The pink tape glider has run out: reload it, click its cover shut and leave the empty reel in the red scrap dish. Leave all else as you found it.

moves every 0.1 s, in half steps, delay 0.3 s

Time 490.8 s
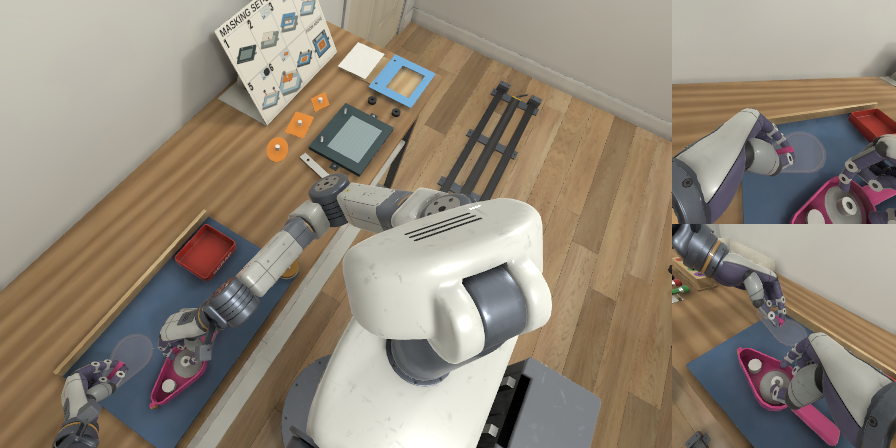C561 R439732293491591460402500521018t515524624i515570625m506544574r490540566l479539559e518698374 L409729287536573558585500447000t516462625i515440626m507456565r490458558l478459552e472712191

R500518500
R500532500
R500538500
R500530500
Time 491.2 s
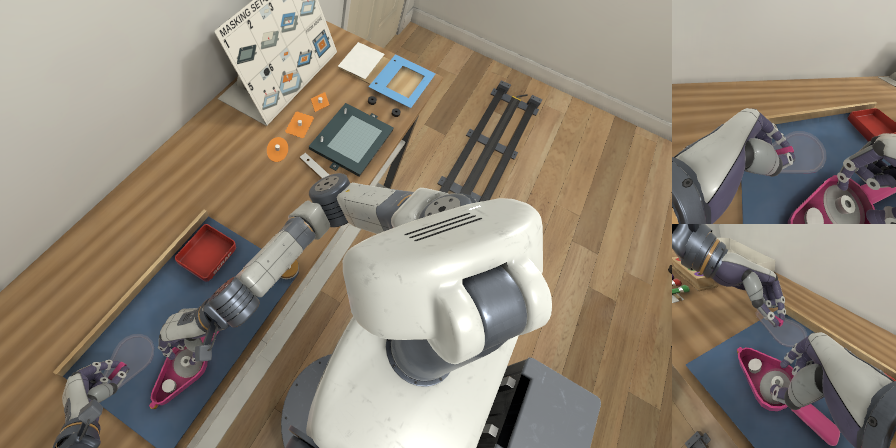C561 R439732293491591460402499521018t515524624i515570625m506544574r490540566l479539559e518699373 L409729286536573558585500447000t516462625i515440626m507456565r490458558l478459552e472712191

R500518500
R500506500
R500504500500500498500t499500500
hold
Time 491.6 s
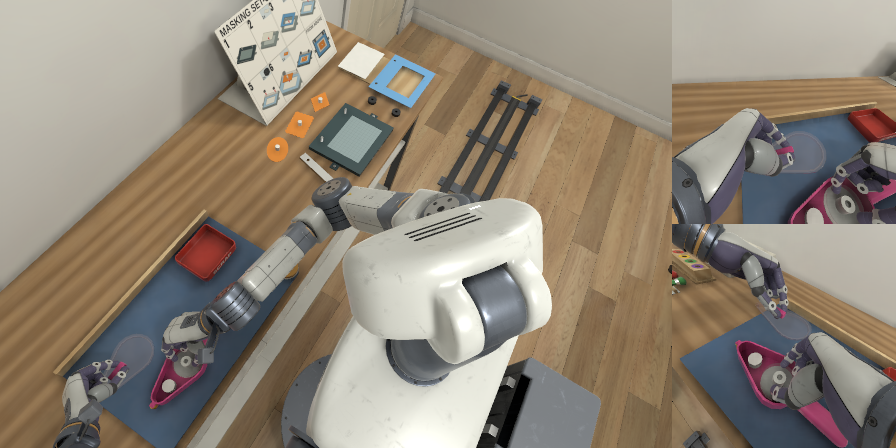C561 R439739293491591460402499521018t516524624i515570625m506544574r490540566l479539559e520701372 L409729286536573558585500447000t516462625i515440626m507456565r490458558l478459552e472712191

R500504500
Rt499504500i500496500
hold
Rt499504500i500496500
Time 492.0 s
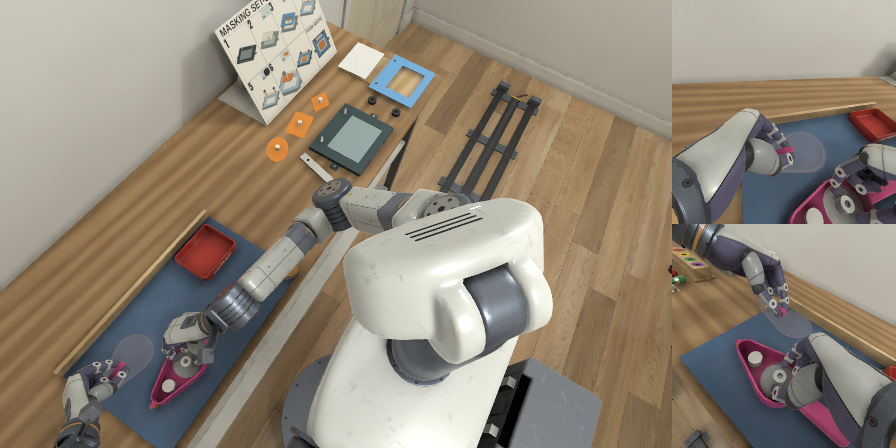C561 R439739293492591460402500521017t516525624i515570625m506544574r490540566l479539559e520701372 L409729286536573558585500447000t516462625i515440626m507456565r490458558l478459552e472712191

Rt499504500i500495500
Rt499504500
Rt499504500i500495500
Rt499505500i500495500
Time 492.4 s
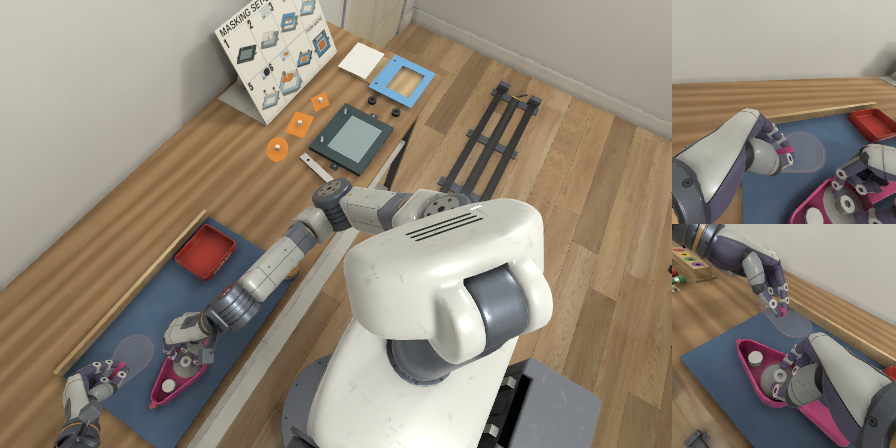C561 R439739293492591460402500521012t516528624i516566625m506544574r490540566l479539559e520701372 L409729286536573558585500447000t516462625i515440626m507456565r490458558l478459552e472712191

Rt499501499i500498499
Rt499506498i500494498m500500499r500500499l500500499
Rt500511496i502490496m500500497r500500497l501500497
R500502502t500513496i502488496
R500484502m500500497r500500497l501501497
R500464502m500500497r500500497l501501497e488484510
